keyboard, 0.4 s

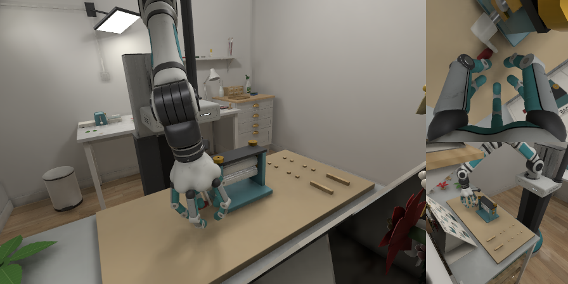R -34 307 398, 13 98 12, 42 5 -91, 43, tips 0 -30 146, 32 -10 147, 17 24 147, -17 24 147, -29 -9 146. Base. Camera 373, -2 34 94, 100 6 0

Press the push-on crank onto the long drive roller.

> a7 f16 w11 index -3 1 0
